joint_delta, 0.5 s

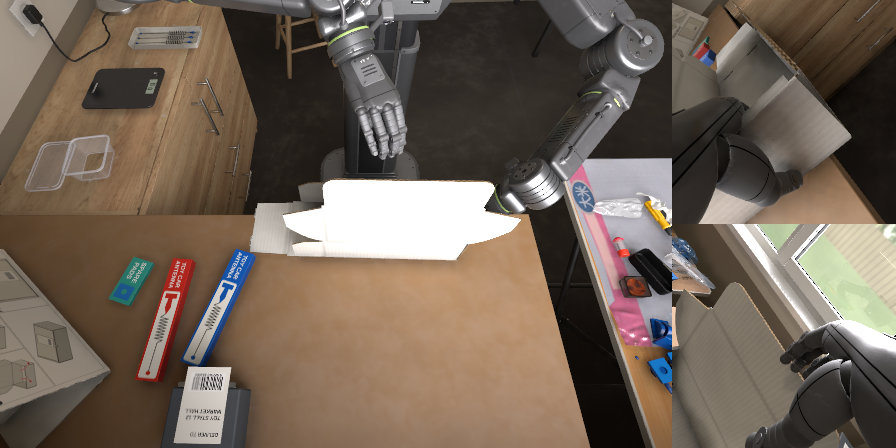R joints 108 43 -97 126 58 -61 67, 487 -39 1139, 20 10 -98, 86 46 22, 66, tips 12 0 105, 18 79 105, 4 79 105, -11 79 102, -23 79 90. L joints 58 45 -79 86 102 -55 -65, 488 145 849, 0 0 -100, 4 100 0, 5, tips 12 -32 103, 18 -49 105, 3 -49 104, -11 -49 101, -23 -51 91. Torso joints 770. Base. Camera 857 -87 1560, -45 -4 -89, -2 100 -3

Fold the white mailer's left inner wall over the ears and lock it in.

R471790415596568685152512t500493500i500507500m500505500r500506500l500506497 L514482506475515465469501t500501500i500500500m500498500r500499500l500499500 T499 B500500500
